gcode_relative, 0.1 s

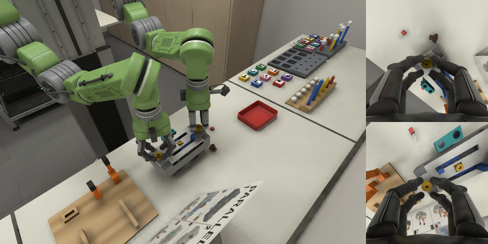R 517 -34 110, 0 0 -100, 48 88 0, 12, tips 18 -14 147, 18 14 146, -18 14 146, -18 -14 146. L 516 127 112, 0 0 -100, 78 -63 0, 11, tips 19 14 146, 18 -13 146, -18 -14 147, -18 14 146. Base. Camera 857 -203 582, -56 45 -69, 66 75 -6

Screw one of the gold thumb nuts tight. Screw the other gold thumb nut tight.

T1 G91 G1 X-0.8 Y0.1 Z-0.3 A0.1 B0.1 C11.2 S11.8
T2 G91 G1 X0.2 Y0.1 Z0.3 A-0.2 B0.4 C11.4 S11.7
